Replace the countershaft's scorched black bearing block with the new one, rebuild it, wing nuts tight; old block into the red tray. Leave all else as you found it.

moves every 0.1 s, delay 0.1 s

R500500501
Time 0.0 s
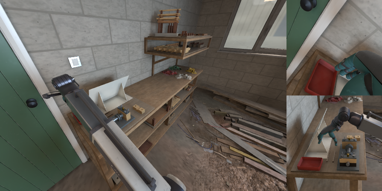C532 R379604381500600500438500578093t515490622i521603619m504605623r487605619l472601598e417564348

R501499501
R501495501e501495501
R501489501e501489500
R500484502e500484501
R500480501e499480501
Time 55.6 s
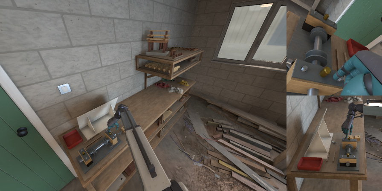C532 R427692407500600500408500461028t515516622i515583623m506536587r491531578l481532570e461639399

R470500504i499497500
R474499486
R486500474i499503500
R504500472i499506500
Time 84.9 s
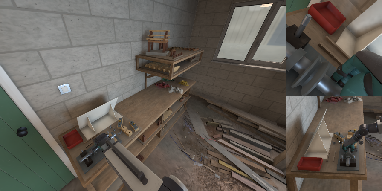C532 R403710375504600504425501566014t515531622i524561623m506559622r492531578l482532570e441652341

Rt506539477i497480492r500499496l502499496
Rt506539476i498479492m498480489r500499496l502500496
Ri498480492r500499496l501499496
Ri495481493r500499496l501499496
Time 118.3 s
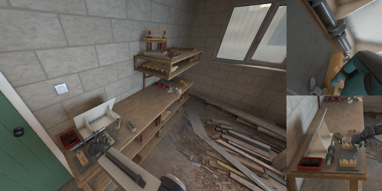C532 R419704376538589525444501583013t515525622i515570623m506537587r491531578l482532570e438651329

R500502501
R499510500500499500500
R499518499500498500500
R499519499
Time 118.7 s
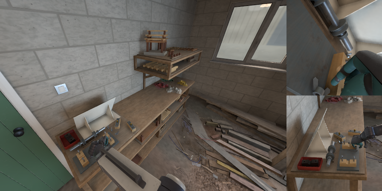C532 R419707376538589526443501582014t515524622i515570623m506537587r491531578l482532570e438652328

R499516500
R500509501
hold
hold
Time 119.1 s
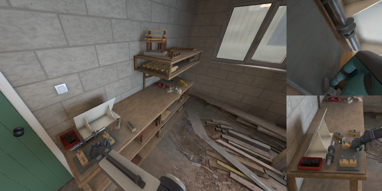C532 R419712376538589526442500582014t515524622i515570623m506537587r491531578l482532570e438657328

hold
Rt500504500i499498500
Rt500508500i500494500
Rt500511500i501491499
Rt500510500i501490499
Rt501503498i501496499m500499499r500500499l501500500
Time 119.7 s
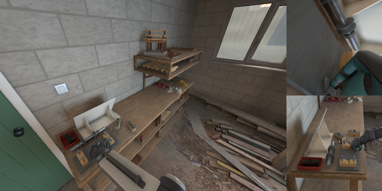C532 R419712376537589526442500582004t515531622i515565623m506537587r491531578l482532570e438657328

Rt500499500i500501500m500500499r499500500
Rt500501500i500499500
Ri500497500l500500501
Rt500502499r500500499
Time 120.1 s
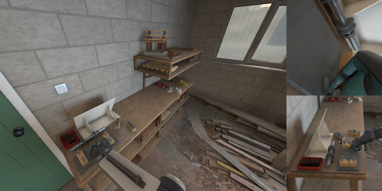C532 R419712376537589526442500582000t515534622i516561622m506536586r491531578l482532570e438657328

Rt501508497i502491498m500499498r501499497l501500499
Rt501513495i502486496m500498496r501499496l502499496
Rt501514495i502486496m500498496r501499496
Rt502515495i502488496m500498496r500499496l502499496
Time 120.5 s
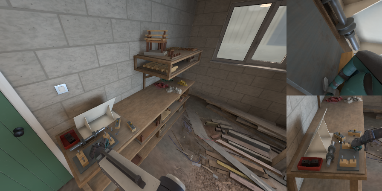C532 R419712376537589526442500582000t515537621i517556621m506536584r492531577l482532569e438657328

Rt502512497i501493498m500498496r500499496l502499496
Rt502508498i500496499m500499496r500499496
Rt502506498i500497499m500499496r500499496l501500497
Rt502505499i500499500m500499496r500499496
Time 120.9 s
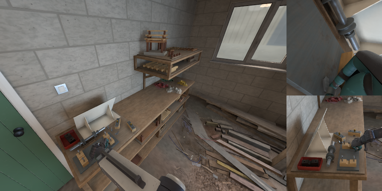C532 R419712376537589526442500582000t514537622i517555621m506533579r492530572l484530563e438657328

R499495500t501503499i500499500m500500498r500500497l500501500
R498486500i500499500m500501502r499501499l500501502
R495478502500500501500t500502499m500501504r499501501l500501504
R492472505499500503500m500501505r499501502l500501505
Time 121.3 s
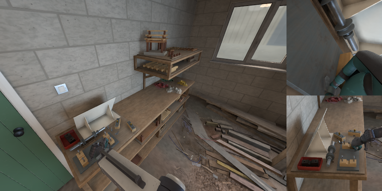C532 R419710375537589526442500582000t515537622i516557621m506533577r492529570l483531562e437655328

R488467510497501505500t500501500i500499500m500501504r500500503
R485461515495502506500m500501503r500500502l500501504
R491461524494503508500t501503499i500498499
R505468534494503510500t501503499i500499500r500500499
